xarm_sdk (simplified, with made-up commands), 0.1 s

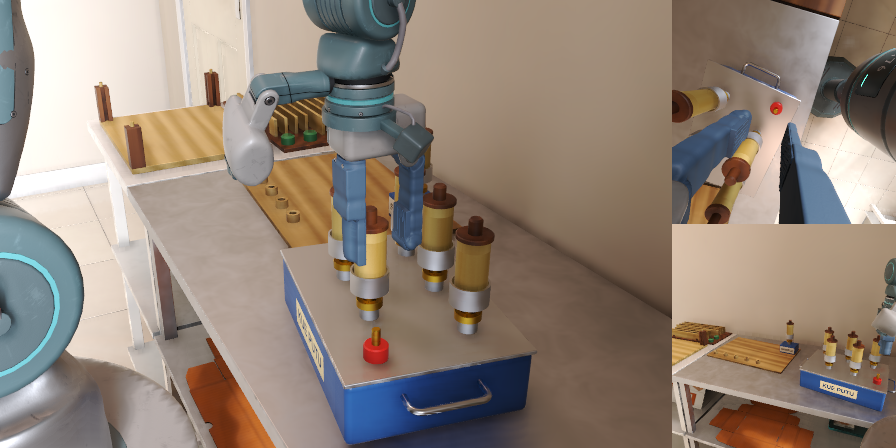R 325 217 230, 1 1 -100, -96 -29 -1, 41. Base. Camera 234 -446 572, 9 90 -43, 99 -10 -1
arm.set_servo_cartesian([325.3, 216.8, 229.8, -179.4, 0.2, -73.0])
arm.set_gripper_position(389)
base.move(0.0, 0.0, 0.0)

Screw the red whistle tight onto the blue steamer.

arm.set_servo_cartesian([308.4, 204.9, 270.6, -179.4, 0.2, -73.0])
arm.set_gripper_position(767)
